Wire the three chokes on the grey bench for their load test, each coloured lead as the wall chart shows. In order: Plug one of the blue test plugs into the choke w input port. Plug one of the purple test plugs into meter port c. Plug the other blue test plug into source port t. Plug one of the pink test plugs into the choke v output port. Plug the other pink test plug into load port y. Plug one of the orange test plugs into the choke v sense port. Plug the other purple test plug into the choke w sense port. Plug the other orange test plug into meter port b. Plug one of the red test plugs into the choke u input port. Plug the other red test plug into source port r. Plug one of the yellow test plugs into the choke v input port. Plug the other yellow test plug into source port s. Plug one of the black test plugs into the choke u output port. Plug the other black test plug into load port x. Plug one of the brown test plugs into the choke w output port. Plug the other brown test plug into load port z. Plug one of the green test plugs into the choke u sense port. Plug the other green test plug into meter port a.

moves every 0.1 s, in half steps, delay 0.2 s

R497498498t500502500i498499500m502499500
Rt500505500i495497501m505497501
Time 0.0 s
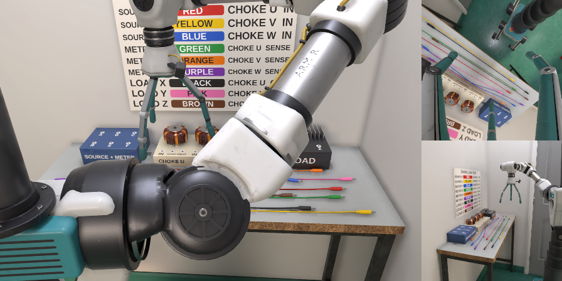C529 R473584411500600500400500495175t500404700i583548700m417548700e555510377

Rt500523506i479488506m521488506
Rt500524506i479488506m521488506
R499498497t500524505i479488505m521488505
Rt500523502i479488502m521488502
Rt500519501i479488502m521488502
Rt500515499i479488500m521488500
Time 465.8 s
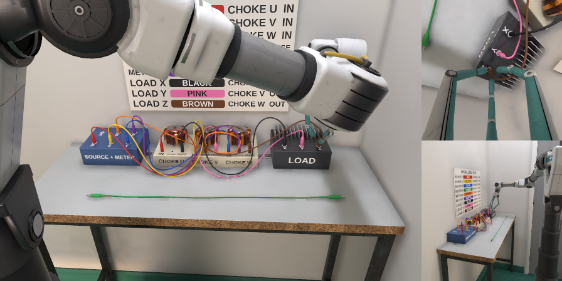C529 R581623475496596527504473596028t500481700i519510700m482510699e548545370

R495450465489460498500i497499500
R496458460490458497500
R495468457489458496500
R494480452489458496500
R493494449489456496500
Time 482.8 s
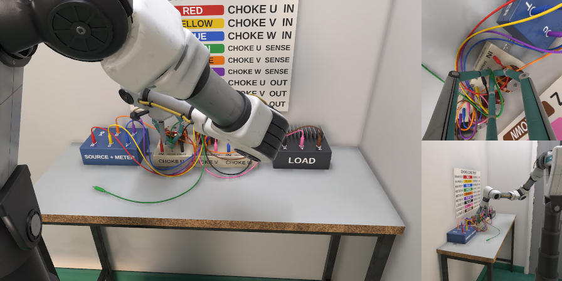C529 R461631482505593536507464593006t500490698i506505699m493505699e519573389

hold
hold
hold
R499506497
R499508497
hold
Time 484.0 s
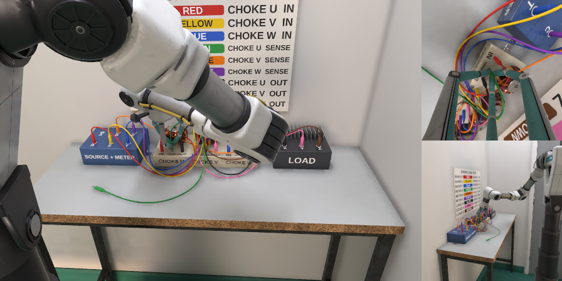C529 R461632483505593537507463593006t500490698i506506699m493505699e519573389

R499520495
R500524493
R498528492
R498530492
hold
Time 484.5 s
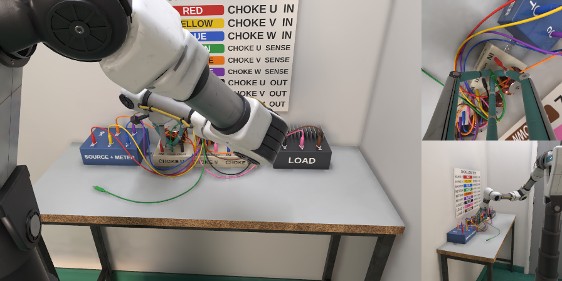C529 R461633482505593537507463592006t500491698i506508699m493506699e518574389

R500526493
hold
hold
R499512495t500512495i481483490m521485490
R497506493t500505498i490488494m512490494
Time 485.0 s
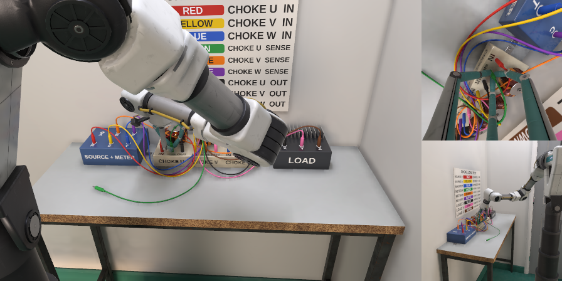C529 R461635482505593537507462592006t500492697i505509699m493507699e518574388

R497500493t500495501i503496499m499498499
R498494492t500489502i511500500m491502500
R498480492t500489503i512500501m491503501
R498462492498502499500t500493502i512499501m491502501
R498442492498508499500i509498501m493502501e507484516
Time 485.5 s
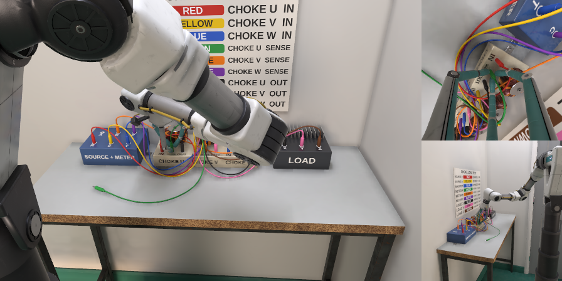C529 R461635482505593536507464593017t500484699i510511699m489508699e518574388

R495432488497516501500t500500499m495501500
R495428481495526501500i501500500
R494432475492534502500i497501500m501500500
R493436473489540503500i496501500m503499500
R493438473489542503500i497500500
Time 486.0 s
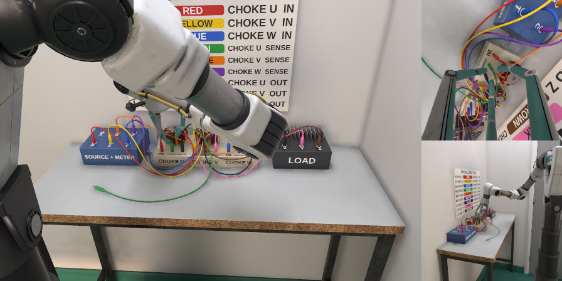C529 R461622479508594533518466592030t500481699i520509700m480511700e518572391

R488446470489544503500e473498530
R482456468488544505500e480490534
R471472466490544506500e482488534
R460488465490544506500e483490529
R451500461491544507500e487484530
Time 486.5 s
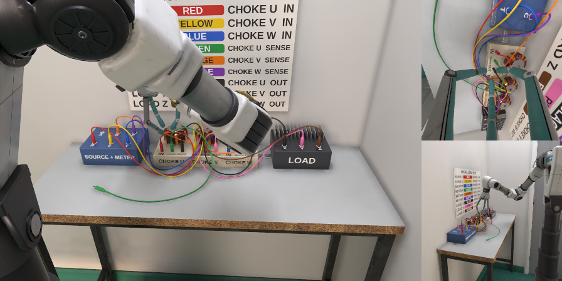C529 R458611472514597521550475583026t500481699i517509700m483509700e511572399

R446504461491544507500e493478531
R446506461492544509500e497478528
R446508461492544509500e493482524
R446508461492544509500e493490516
R446508461494544510500e487498511
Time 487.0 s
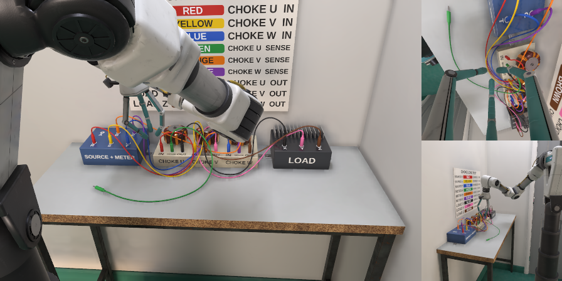C529 R447612463514599510576483562026t500481699i517509700m483509700e508569405

R447510459494544510500e489502507
R447510459496544511500e492502505
R447508459496544511500e495498504
R447508459496544511500e498498503
R447508459498544511500e499500502
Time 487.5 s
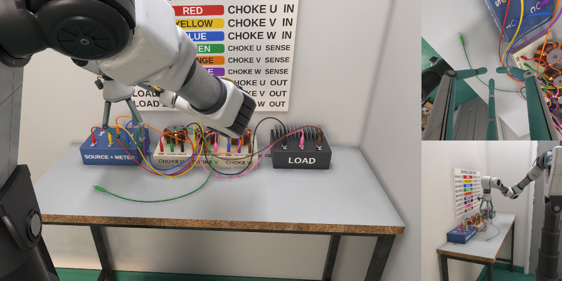C529 R437614455509600503592491537026t500481699i517509700m483509700e505569407

R447510459498544511500e492512493
R448510458500544512500e487524483
R447510459500544512500e477538472
R450516463500542512500e457568447
R455526471502542513500e432594418
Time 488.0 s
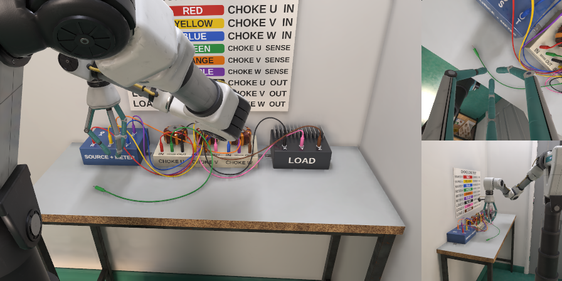C529 R424617446500600500600500501026t500481699i517509700m483509700e501573406

R463542476502542513500e421602395
R469550482503544511500e417594385
R473552484504544509500e414580386
R474552485505542508500e414566391
R478548487504538505500e425548404
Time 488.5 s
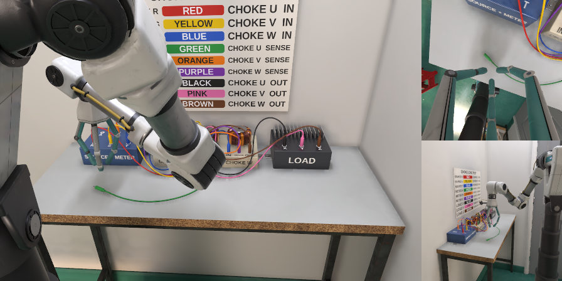C529 R415626441490599502595510469026t500481699i517509700m483509700e484592385

R483540490504532505500e439532422
R488524493503520502500e464518451
Re484508476
hold
hold
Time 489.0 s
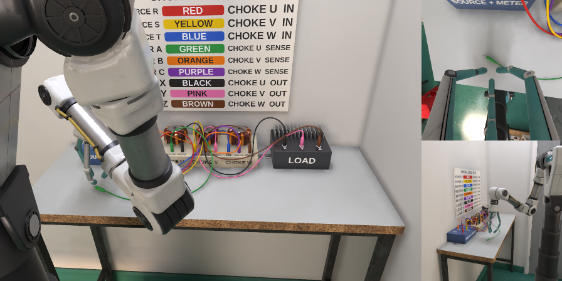C529 R412633440487599506586514450026t500481699i517509700m483509700e472599371

hold
hold
hold
R498498499t500490500i497498500m503498500
hold
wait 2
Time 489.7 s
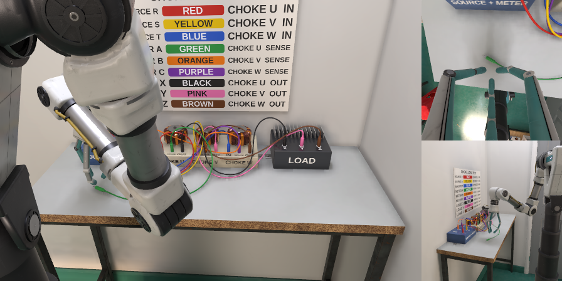C529 R412633440488599507586514450028t500473699i514508700m485508700e472600370

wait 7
R499500497
hold
hold
hold
R494520515499500495500e472502500
R488542528496500491500e442502500
R483558532494500490500e423504496
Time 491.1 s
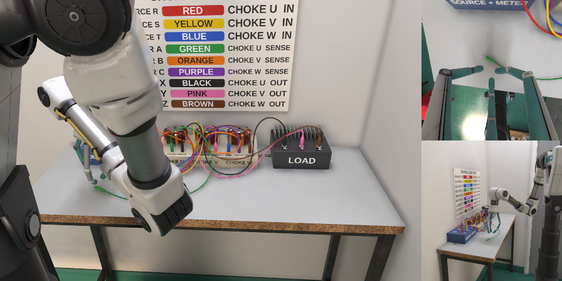C529 R412634440488599507586514450028t500471699i514508699m486508699e471600370

R485560529494500490500e426502491
R490548517e444502488
R496534507e465500484
R498522499e479502485
R499514497e483502485
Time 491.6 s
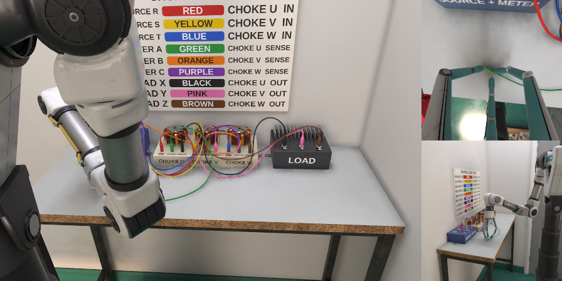C529 R410646446494600502586506450028t500471699i514508699m486508699e456600368

Re489502491
Rt500501501
Rt500502501
hold
Rt500503501
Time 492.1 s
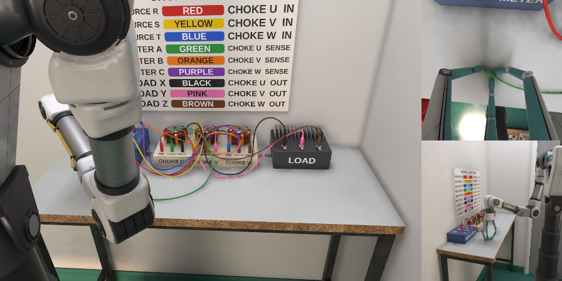C529 R410648446494600503586506450028t500470699i514508699m486508699e454601366

Rt500503500i496498500m504498500
hold
Rt500502498
Rt500501498
Rt500500498i498499500
Rt500499499
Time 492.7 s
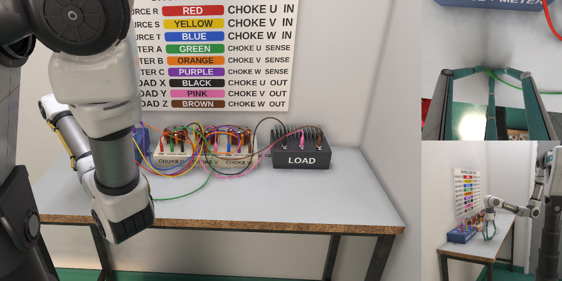C529 R409648446494600503586507450022t500472700i511506700m489506700e454601366

Rt500498500m501500500
Rt500498501m502500500
Rt500499502m503499500
Ri498500499m504499499
Rt500501501i497501499m504499499
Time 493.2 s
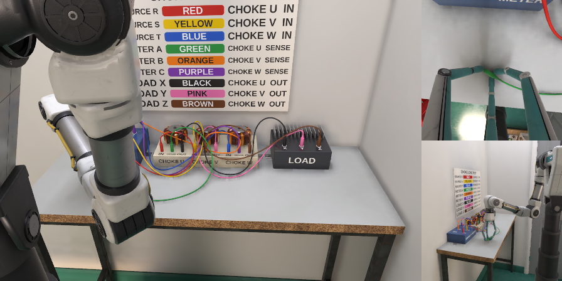C529 R410648446494600503586506450022t500470698i510505700m490506700e454601366

Rt500502500
Rt500503500i497501499
Rt500503499
Ri497500499m503499498
R500500496505498508500e495504476
R503498495509498517500e493506454
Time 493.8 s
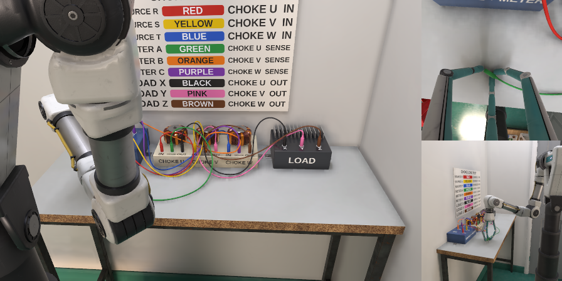C529 R410648446494600503586507450021t500471700i509506699m491506700e454601366

R507498492513500522500
R507496492515500525500t500497501i500499500m499500501
R508498495515500525500t500496501i500498501m499499502
R506496494515500525500t500496501
R506498494515500525500t500499500
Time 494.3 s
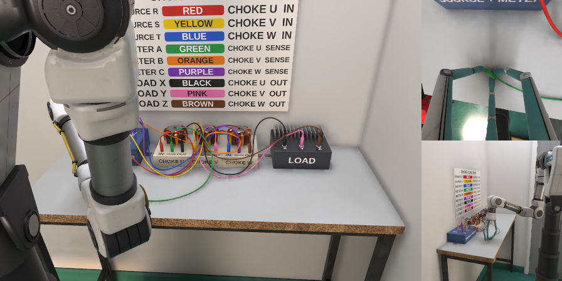C529 R410648446481598511585522452022t500471700i510506699m490506699e456602355

R506498494515500525500t500502499i499500499m501500500
R505498496513500522500m502500499
R502498497i500501499m503501498
Ri499502500m503501497
Rm503502497
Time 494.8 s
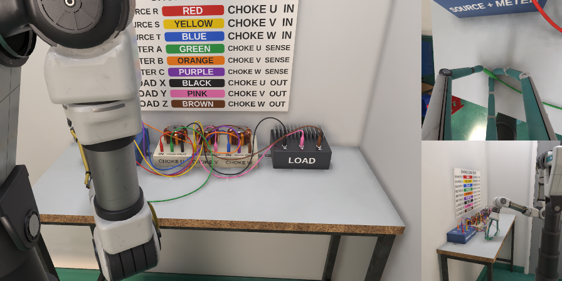C529 R410647446465591520579540455021t500471699i510505700m490505701e460603346

Ri497502499m501501497
R499498497502500504500i496500499m500500499
R500498496507500511500i496498499m499499502
R503500495510500518500i496496498m501497503
R504500493514500523500i497495499m504495503
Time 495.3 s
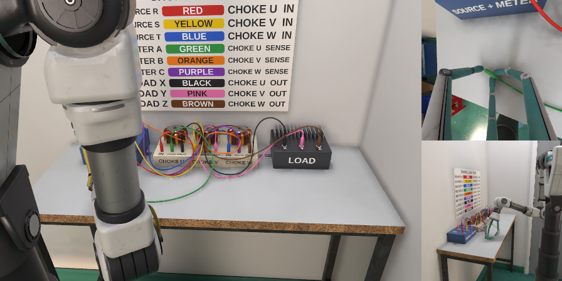C529 R410647446462590521578544455022t500471699i509507700m491507697e461603345

R506500494513500524500i499496499
R506500494515500525500
R505500496515500525500i503503501m498503498
R506500494515500525500t500501501m494508498
R504502493515500525500i502503501m495506498
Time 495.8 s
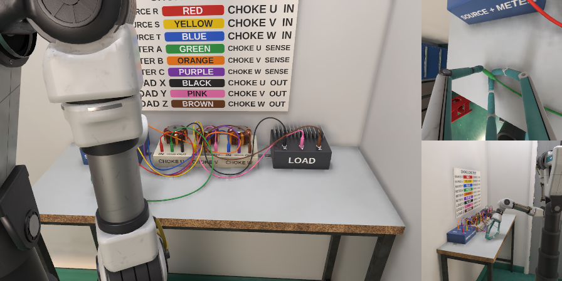C529 R410647445448581529570559460017t500471699i507502698m493502701e465602336

R503502495515500525500m499501499
R504502498512502519500m502497500
R502500497
hold
Ri499500500m503498501
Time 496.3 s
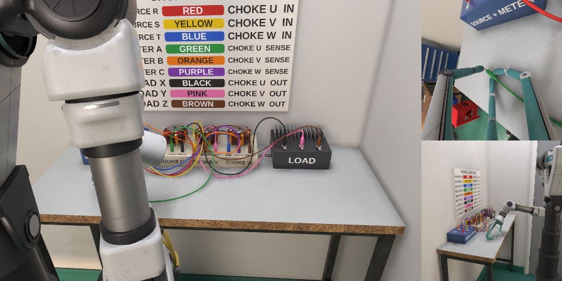C529 R411647445434565538557576467022t500472700i510505700m489507699e470600327

R498498499t500511500i496499500m506496501
Rt500513500i494498500m509494500
Rt500513499i492497499m510494498
Ri490496497m510496496
Rt500504499i488496495m508499495
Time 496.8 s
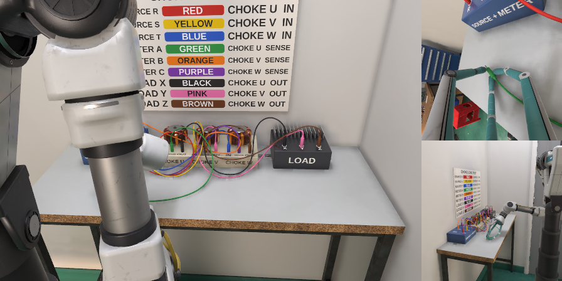C529 R411647445434565538556576468013t500481700i510505701m492504701e470600327

Rt500505499i487495494m504504496
Rt500506499i487496494m503506497
Rt500507499i488495494m504507497
Rt500501500i505498501m500498501
Rt500500499i511496503
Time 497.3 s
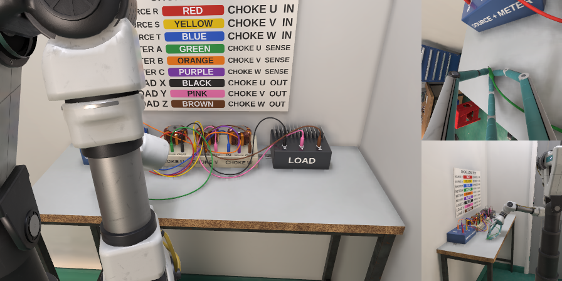C529 R411647445434565538556576468007t500486700i504506698m493506699e470600327

Ri515494504
Rt500501498m500496500
Rt500502499i498501500m501495500
Ri492503499m502494499
hold
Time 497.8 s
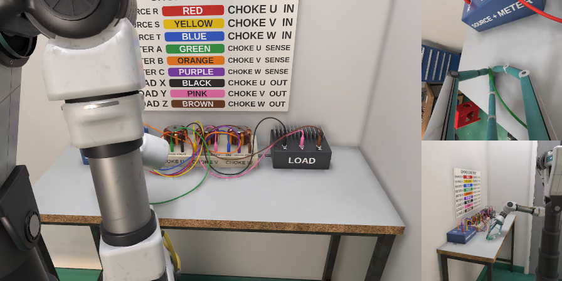C529 R411647445434565538556576468015t500486699i517501702m491505700e470600327

Rt500499501i498501499m500502500
Rt500499500i503499500m500503500
Rt500498500i504499500m499503500
Rt500497500i504499500m498502500
Rt500497500i504501500m497502500
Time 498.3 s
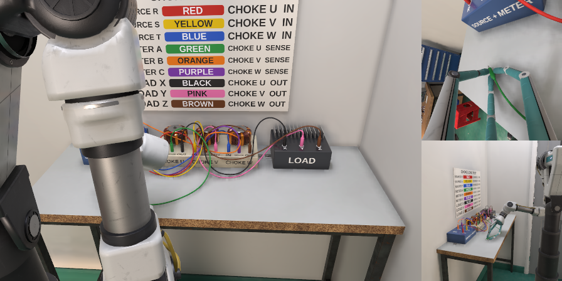C529 R411647445434565538556576468011t500487699i512504701m491504700e470600327

Rt500494501i506505500m493505500
Rt500494500i504506499m493505499
Rt500497500i501505499
Rt500501500i498503499
hold
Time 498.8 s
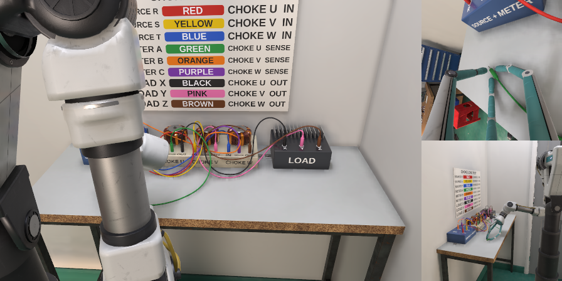C529 R411647445434565538556576468027t500480699i520507701m484509700e470600327

Rt500501500
Rm501500500
hold
Re530498504
Re549496508
Re561494511
R497498501497500493500
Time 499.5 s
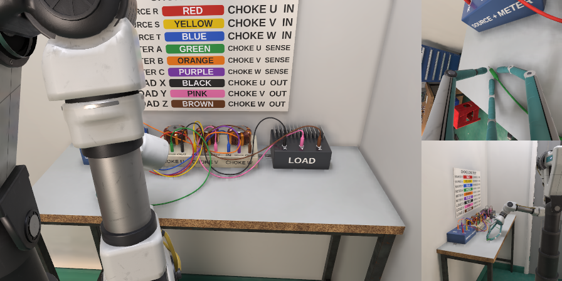C529 R411647445434565538556576468027t500481699i518510700m483510699e471600327

R493496500491500483500e493506524
R490494501486500473500
R489494503480500467500
R488494505478500463500
R490494506479500462500
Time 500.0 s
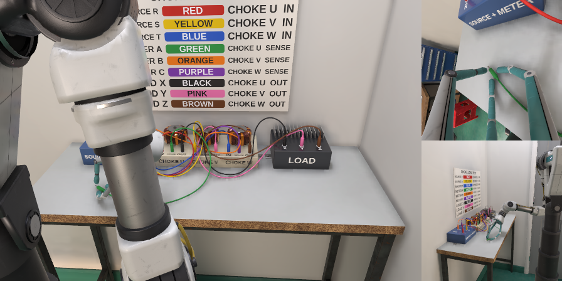C529 R411647445441573534564568464027t500481699i518510700m483510699e473601333

R488494505479500462500
R488494505479500462500i500501500
R488494505479500462500
R488494505479500462500
R489482503481500465500
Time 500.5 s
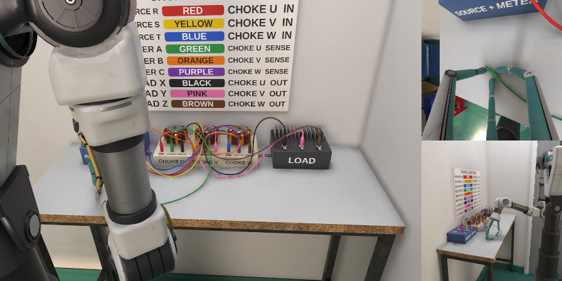C529 R410647446462590522578544455026t500481699i517509699m483510699e466603346

R490464501484500472500e476490576
R491448488489500479500e488492556
R493438468492500486500e491496527
R493440449e487500499
R492448444e491502483
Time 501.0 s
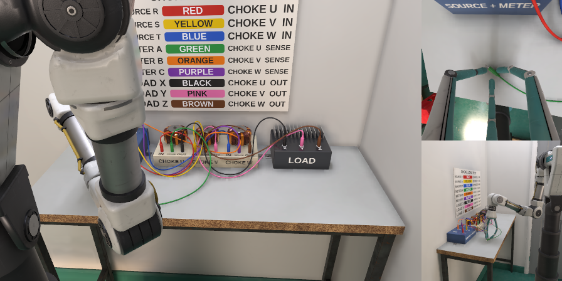C529 R409643446485598509585518451027t500481699i517510700m483510699e459602362

R491456445e553498513
R492470458e582494535
Re569494536
R500496488
hold
